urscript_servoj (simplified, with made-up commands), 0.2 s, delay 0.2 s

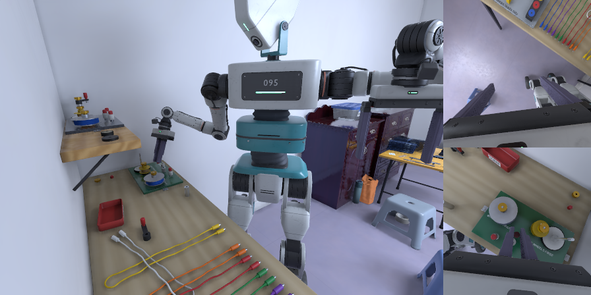R joints -39 2 94 113 64 -98 127, 13 -585 99, 40 -13 -91, -30 -96 1, 16. L joints 99 72 -79 123 -76 105 -127, 349 311 319, 0 0 -100, 0 -100 0, 128. Torso joints 389. Base. Camera 935 52 515, -91 -27 -32, -28 96 -3
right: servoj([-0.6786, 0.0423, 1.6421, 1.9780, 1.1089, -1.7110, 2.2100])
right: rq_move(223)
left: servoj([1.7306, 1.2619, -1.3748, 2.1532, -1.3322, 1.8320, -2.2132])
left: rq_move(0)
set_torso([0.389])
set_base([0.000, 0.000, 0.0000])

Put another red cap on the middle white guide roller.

right: servoj([-0.7084, -0.0123, 1.6297, 1.9399, 1.1299, -1.6772, 2.0924])
right: rq_move(237)
left: servoj([1.7300, 1.2627, -1.3750, 2.1538, -1.3331, 1.8310, -2.2137])
set_base([0.000, 0.000, -0.0002])
